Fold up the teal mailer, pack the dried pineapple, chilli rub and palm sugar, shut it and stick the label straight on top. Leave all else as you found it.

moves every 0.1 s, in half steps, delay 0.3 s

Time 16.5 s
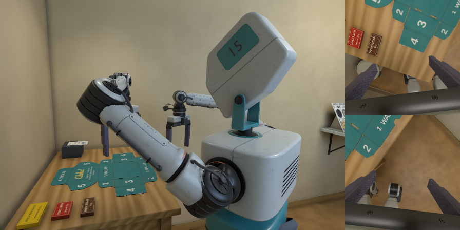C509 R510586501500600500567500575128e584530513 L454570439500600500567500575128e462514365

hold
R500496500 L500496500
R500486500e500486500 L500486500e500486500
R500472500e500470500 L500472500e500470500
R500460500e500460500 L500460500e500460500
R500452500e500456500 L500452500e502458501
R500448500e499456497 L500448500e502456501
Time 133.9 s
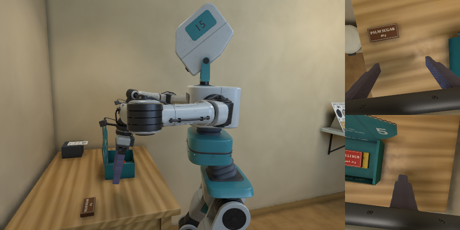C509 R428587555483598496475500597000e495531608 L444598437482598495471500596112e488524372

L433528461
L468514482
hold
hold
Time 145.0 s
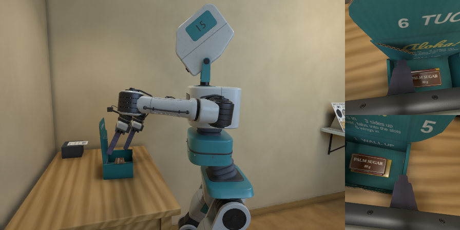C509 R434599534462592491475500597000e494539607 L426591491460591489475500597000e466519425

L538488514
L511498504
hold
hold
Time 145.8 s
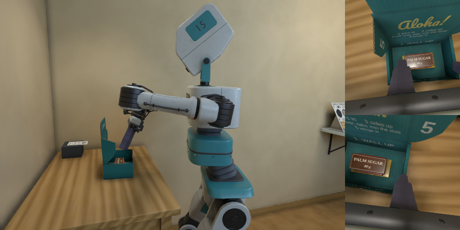C509 R434599534462592491475500597000e494539607 L438585495459591489475500597000e466517428

hold
hold
hold
R494494511 L504512478508502507500
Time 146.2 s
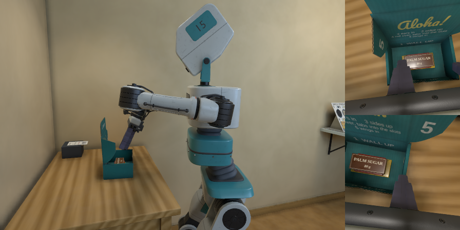C509 R434599534462592491475500597000e494539607 L438586495459591489475500597000e466517428

R482464519498500495500 L511524457517502517500
R461448531494500493500 L515528446520502520500e506514413
R452454544493500491500 L518528451519502518500e511512419
R442466553491500490500 L515540465515502512500
R438472552490500492500 L509548476508500507500
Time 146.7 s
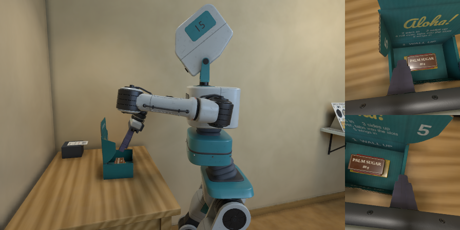C509 R431595537464593489475502597000e495536608 L439589489452588497476490597000e466519415

R437476539490500492500 L504542489
R435480521489500494500 L501532496
R434486501489498496500 L500526500500500500500
R439494486490498498500 L501532498
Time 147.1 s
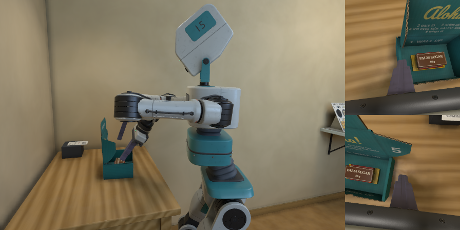C509 R419587548471594483476510596000e494534607 L442598482445583505478479595000e468525407

R463500480
R490502481 L501534498
R510502491500500500500
R524502494
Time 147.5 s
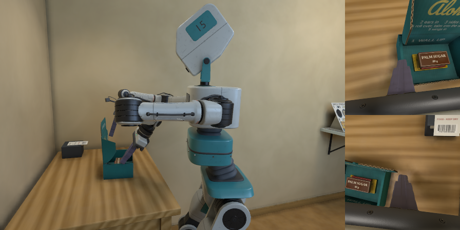C509 R406584547475593475475519595000e487534600 L442599482443582506479478595000e468526407

R533502491
R537502486
R540504478
R541506470
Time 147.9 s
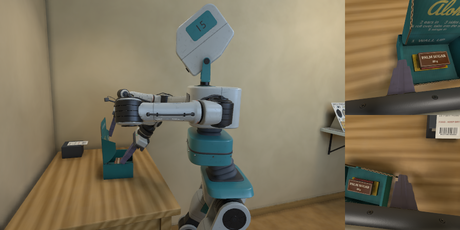C509 R409584546474593476475518595000e489534603 L442599482442581506479478595000e468526407

R538506465496500499500
R532508459499502497500 L501534498
R522512451501504498500
R514516445504504499500
